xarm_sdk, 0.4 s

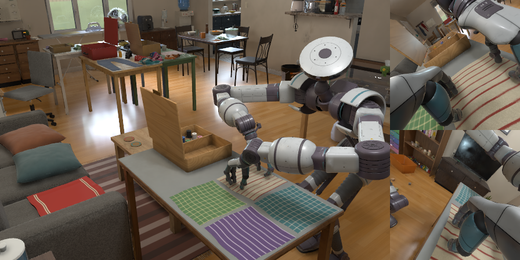R 526 28 27, 0 2 -100, -20 98 2, 40, tips 21 28 153, 30 88 155, 6 89 154. L 704 77 27, 1 -1 -100, -20 98 -1, 40, tips 21 -28 153, 30 -88 155, 6 -89 154. Base. Camera 1440 1294 915, -36 -84 -40, -91 41 -3
right.set_servo_cartesian([525.6, 28.1, 26.8, 178.9, 0.0, -168.2])
right.set_gripper_position(289)
right.move_thumb(21.1, 27.6, 152.9)
right.move_index(29.7, 88.2, 154.7)
right.move_middle(5.9, 88.7, 154.1)
left.set_servo_cartesian([704.0, 76.6, 27.2, -179.3, 0.7, -168.5])
left.set_gripper_position(287)
left.move_thumb(20.8, -27.9, 153.0)
left.move_index(30.0, -88.2, 154.7)
left.move_middle(5.9, -88.7, 154.3)
base.move(0.0, 0.0, 0.0)

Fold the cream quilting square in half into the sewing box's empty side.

right.set_servo_cartesian([526.0, 27.2, 18.1, 179.0, -0.1, -168.2])
right.set_gripper_position(292)
right.move_thumb(21.3, 27.4, 152.9)
right.move_index(29.7, 88.4, 154.2)
right.move_middle(5.9, 88.9, 154.2)
left.set_servo_cartesian([704.5, 77.3, 18.8, -179.3, 0.7, -168.4])
left.set_gripper_position(289)
left.move_thumb(20.9, -27.6, 153.1)
left.move_index(30.0, -88.3, 154.6)
left.move_middle(5.9, -88.8, 154.3)
base.move(0.3, -0.1, 0.0)
